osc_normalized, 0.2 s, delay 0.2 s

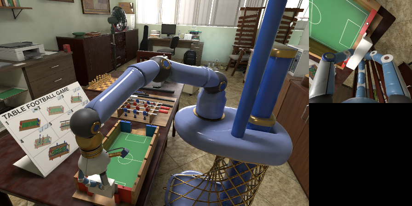R 400 507 123, 4 -10 -99, -4 99 -11, 23, tips 0 -26 146, 12 11 143, -12 11 143. Base. Camera 130 840 620, 23 -86 -45, -96 -27 3

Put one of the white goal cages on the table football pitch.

[0.014, 0.006, -0.019, 0.002, 0.008, 0.001, 0.88, 0.000, 0.000, 0.000, 0.000, 0.000, 0.000, 0.000, 0.000, 0.000, 0.000, 0.000, 0.000]
